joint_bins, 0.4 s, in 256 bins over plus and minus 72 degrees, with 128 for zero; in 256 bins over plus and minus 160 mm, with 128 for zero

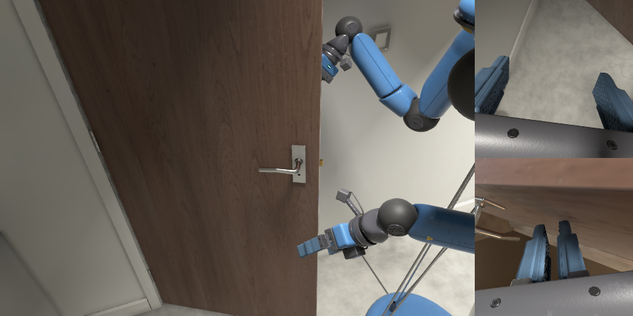R joints 8 13 126 46 -107 50, 520 -124 1218, 40 64 -66, 32 57 75, 14. L joints 8 -45 138 0 -48 132, 324 248 1031, 70 9 -71, -43 -74 -52, 94. Torso joints 830. Camera 118 824 1795, 45 -65 -61, -86 -49 -11

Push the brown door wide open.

113 129 128 127 129 142 38 130 128 128 130 128 125 255 128
